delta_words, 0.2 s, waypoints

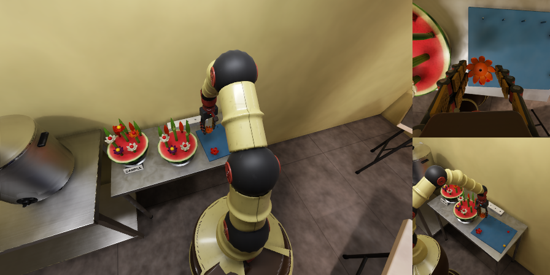R 15 807 665, 0 100 1, 89 -1 46, 54. Camera 983, 0 80 59, 100 0 0

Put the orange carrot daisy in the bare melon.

R left 28 up 48 near 7 tipnear 1 ccw 9 close 1
